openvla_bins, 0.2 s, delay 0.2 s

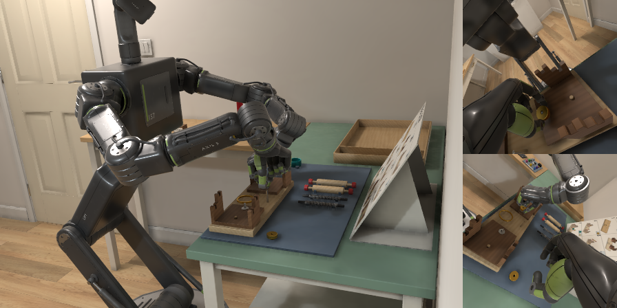R 93 77 1170, 8 95 32, 40 -32 86, 13, tips 17 27 107, 17 66 108, 6 43 74, -10 40 66, -22 39 59. L 99 89 1456, 8 94 32, 91 6 -41, 6, tips 5 -32 124, 25 -63 126, 7 -44 70, -10 -42 62, -21 -41 56. Base. Camera 608, -9 -95 -31

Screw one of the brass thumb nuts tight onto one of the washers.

128 128 128 128 128 128 34 128 128 128 128 128 128 128 128 128 128 128 128 128 128 128 128 128 128 128 128 128 14 123 135 129 133 121 130 128 128 128 128 128 128 128 128 128 128 128 128
